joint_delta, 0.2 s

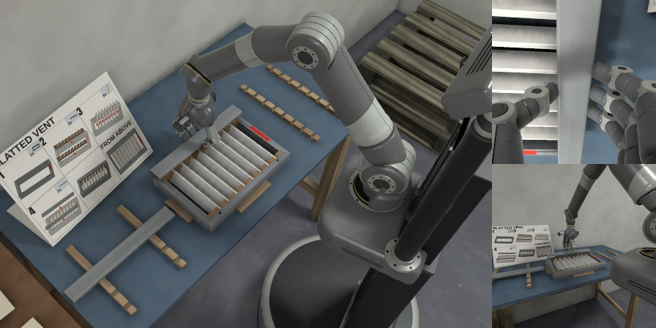R joints -5 33 -6 104 -8 49 -3, 607 -4 82, 2 0 -100, 97 -25 2, 36, tips 0 -31 175, 30 29 178, 0 29 178, -30 29 178. Torso joints 730. Camera 76 880 1392, 22 -54 -81, -89 -46 6

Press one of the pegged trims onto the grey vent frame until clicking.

R501505501503504491502485t500529489i500484495m500485496r500484495
